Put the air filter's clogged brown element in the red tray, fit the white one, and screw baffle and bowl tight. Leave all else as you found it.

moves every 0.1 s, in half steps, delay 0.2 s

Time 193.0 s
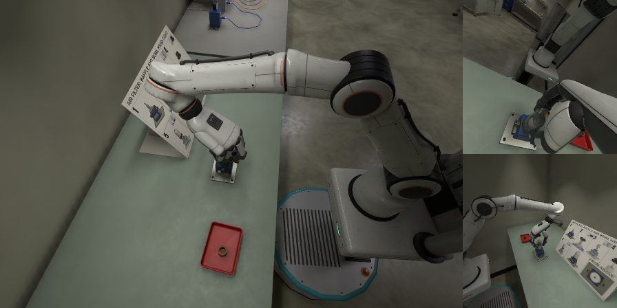C558 R497652348501600501588500453041t521534676i534597678m509597678r486560580l469560572e563570333

R502496501497552503500
R502496501497520503500t504511498r499501499
hold
hold
hold
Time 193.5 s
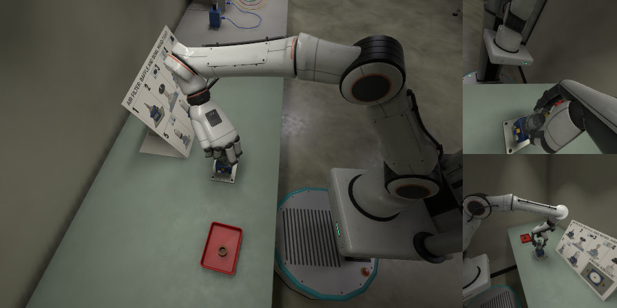C558 R497652348501600500557500418041t522534676i534597678m509597678r486561579l469560572e568567338

R504496501499498502500t501509499i499494499
R504496501500496500500t500503500i500498500m500498500
R502496501500494500500t500499500i500501500m500501500
R502498501500492500500i500501500m500501500
R503498500500482500500t500498500i500502500m500502500
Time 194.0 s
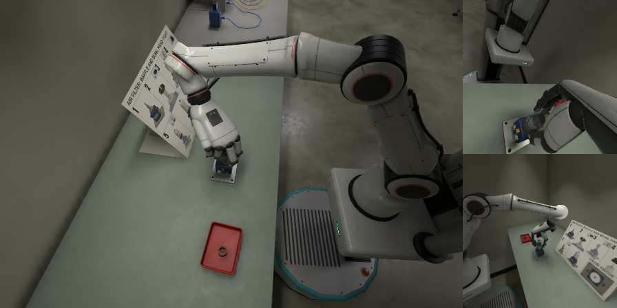C558 R497652348500600500559500419042t522534677i534598679m509597679r485561579l469560572e569567338

R503498500500468500500t500498500i500502500m500502500
R503500500500446500500t500496500i500504500m500504500
R501500498500426500500m500504499
R501500498501412498500t500499500i500503500r500499502l500499502
R501500498503406497500r501499502l499499502
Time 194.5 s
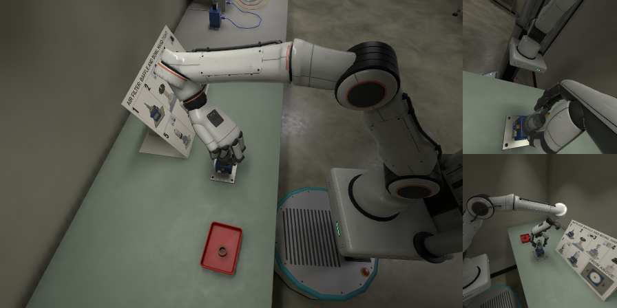C558 R497652348499600499582501443050t522530677i534602679m509602679r485561579l469560572e566569336

R503502497503400497500i500500499r501497509l500497507
R503502500503394500500t499500500r501498506l502496506
R503498500503392500500r499499504l502498507
R503496500503392500500r499500503l501501504
R503498500503394500500l500501504
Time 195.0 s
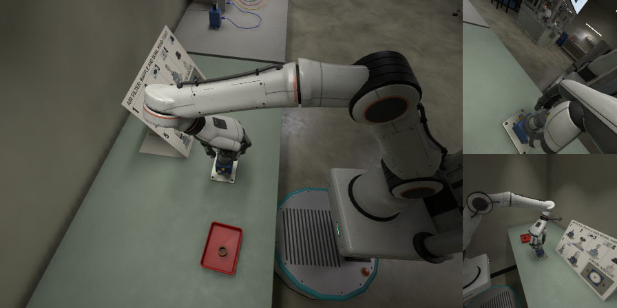C558 R497652348499600499597501522052t522530677i534603678m509604678r487558587l469556578e567566325

R503498500503392500500r500500503
R503498500502392501500r500500503
R503496500502394501500r500500503l501499501
R503496500500396503500l501499501
R504498498499402502500r500499502
